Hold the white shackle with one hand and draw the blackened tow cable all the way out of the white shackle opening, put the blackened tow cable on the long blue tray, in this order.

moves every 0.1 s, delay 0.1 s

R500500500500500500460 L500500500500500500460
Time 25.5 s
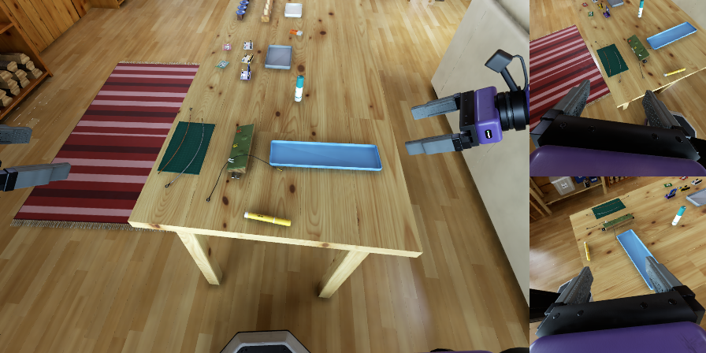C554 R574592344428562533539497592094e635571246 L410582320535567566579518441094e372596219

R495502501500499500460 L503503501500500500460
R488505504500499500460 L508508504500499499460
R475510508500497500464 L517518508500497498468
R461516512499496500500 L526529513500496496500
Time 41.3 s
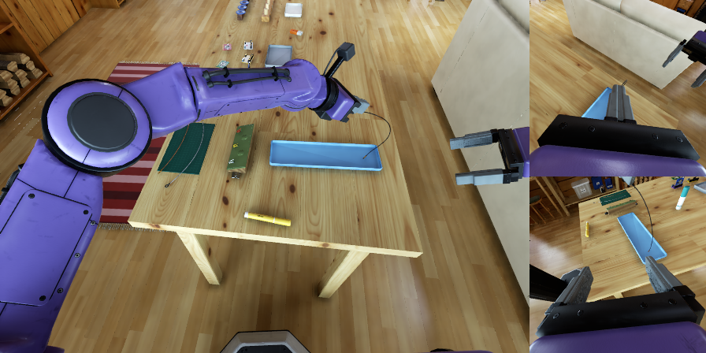C554 R605612341419553524528500596094e635573246 L556602373579550534539501408000e453550299

L458527507
L459529508498501503500
L461531508499501503500
L463534508499502503500
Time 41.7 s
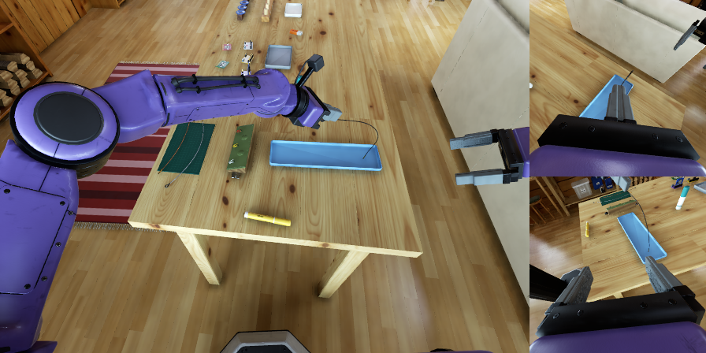C554 R605612341419553524528500596094e635573246 L543611375578553532538500408000e443554302

L466536508499502503500
L469539508499502503500
L471541509499501503500
L473543509499501502500
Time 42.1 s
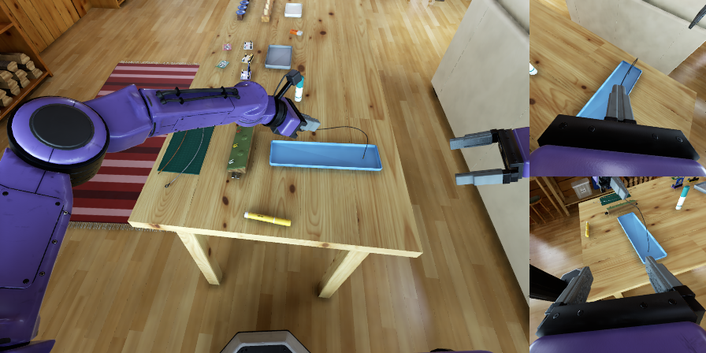C554 R605613341419553524528500596094e635573246 L532623378577556530536500407000e438561303

L475543508499501502500
L478544508499501503500
L481545508499501503500
L485543507499501503500
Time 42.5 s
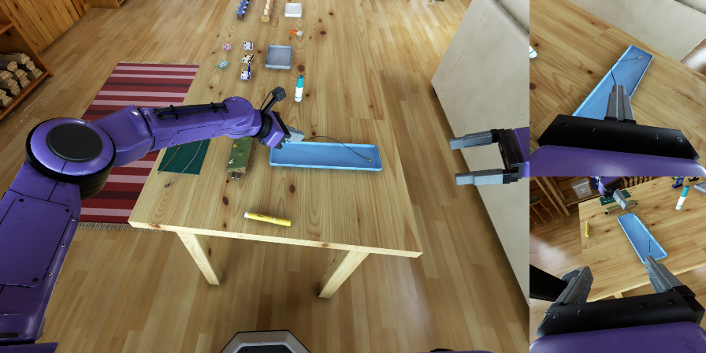C554 R605612341419553524528500596094e635573246 L525637380576558529535500406000e436570304

L489540506499501503500
L492533505499501502500
L495527504499501502500
L497522503
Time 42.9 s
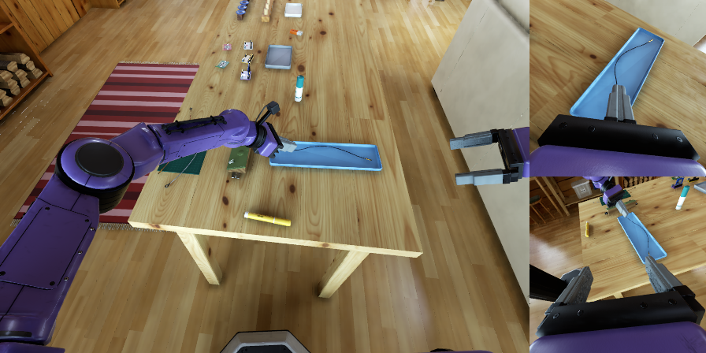C554 R605613341419553524528500596094e635573246 L522648382575560527534500406000e439579304

L498518503500501502500
L499513502
hold
hold
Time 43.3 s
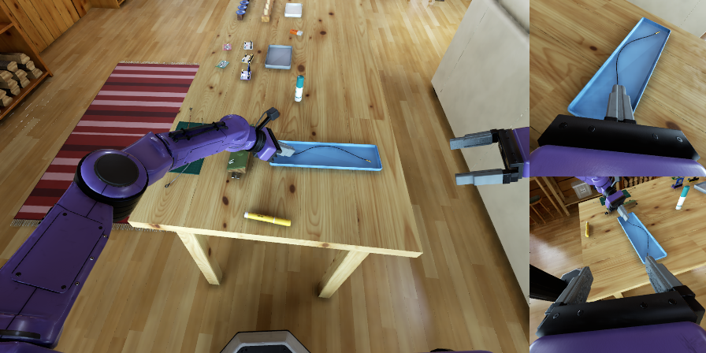C554 R605613341419553524528500596094e635573246 L521653383574562526533500406000e442583303

hold
hold
hold
hold
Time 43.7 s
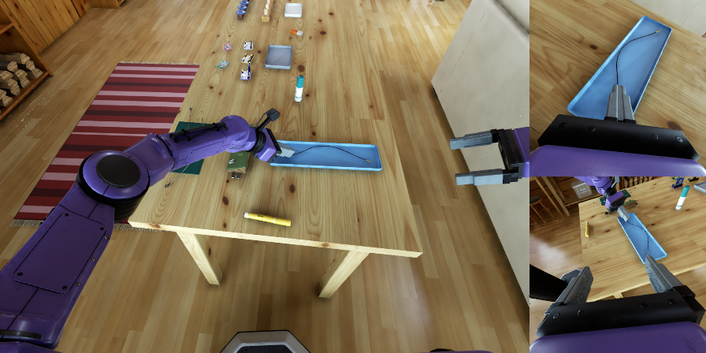C554 R605613341419553524528500596094e635573246 L521653383574562526533500406000e442583303

hold
hold
hold
hold
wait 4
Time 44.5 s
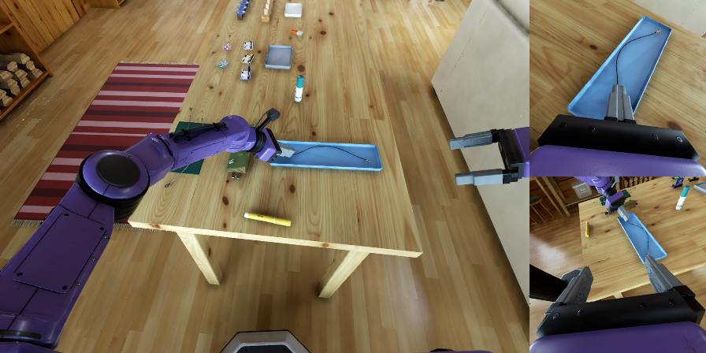C554 R605613341419553524528500596094e635573246 L521653383574562526533500406000e442583303

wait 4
L499500500500500500532
hold
hold
hold
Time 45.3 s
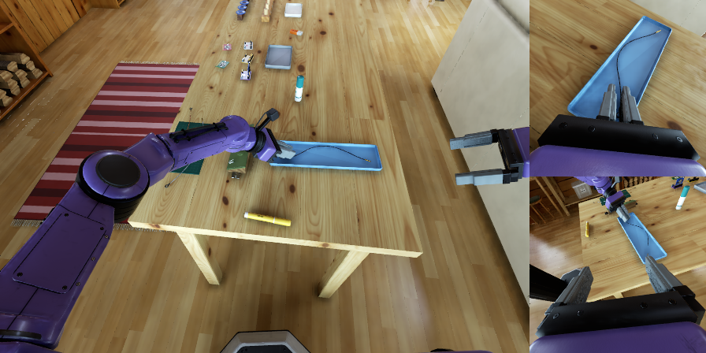C554 R605613341419553524528500596094e635573246 L521653383574562526533500406032e442583303

L500499500
L499493499
L498484498500500500540
L496474495500500500540
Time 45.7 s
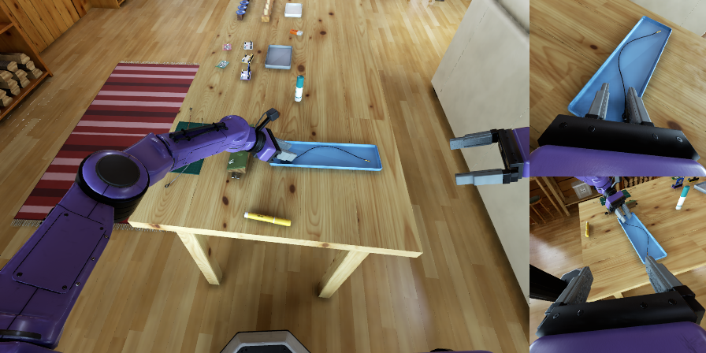C554 R605613341419553524528500596094e635573246 L521652383574562526533500406046e441581303

L493466492500500500532e476471503
Re500500500 L486461484e465462500
L477459476e454456495
L469458467e448449489
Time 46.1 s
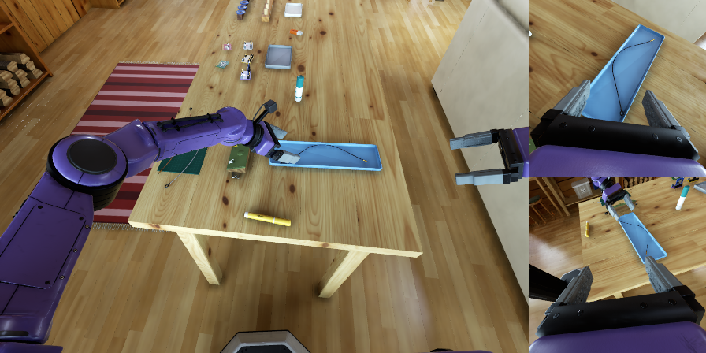C554 R605612341418553524528500596094e635573246 L519642380574562526533500406093e431570304

L463458460
L461458458
L461460458
L468467464
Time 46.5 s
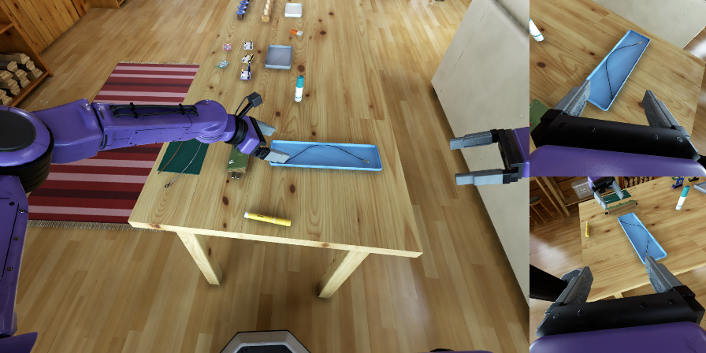C554 R605612341418553524528500596094e635573246 L508629368574562527534501406093e415554298

L475475471
L484485482
L492492491
hold
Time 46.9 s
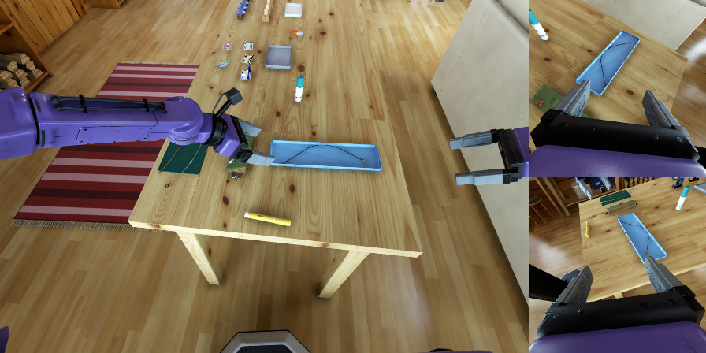C554 R605612341418553524528500596094e635573247 L500621360574561527533501406093e407547292

hold
hold
hold
hold
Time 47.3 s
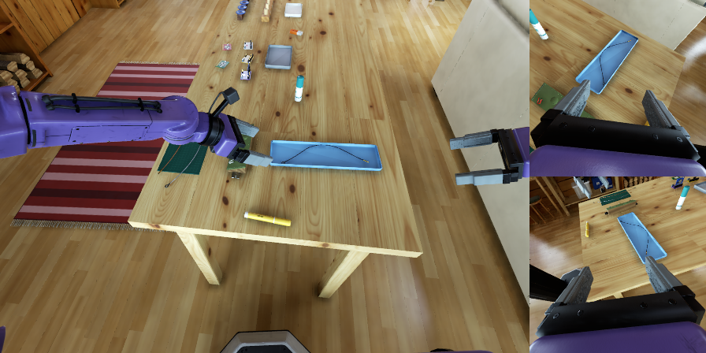C554 R605612341419553524528500596094e635573246 L499621359574562526533500406093e407547292

hold
hold
hold
hold
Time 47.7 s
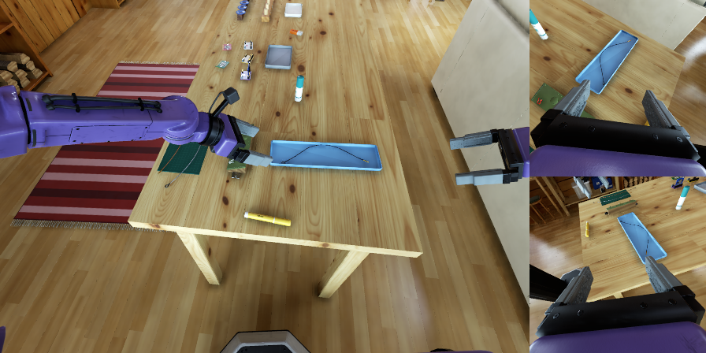C554 R605612341419553524528500596094e635573246 L499621359574562526533500406093e407547292

hold
hold
hold
hold
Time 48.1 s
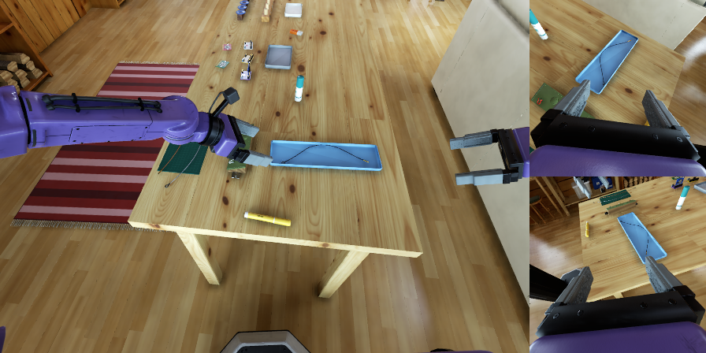C554 R605612341419553524528500596094e635573246 L499621359574562526533500406093e407547292

done
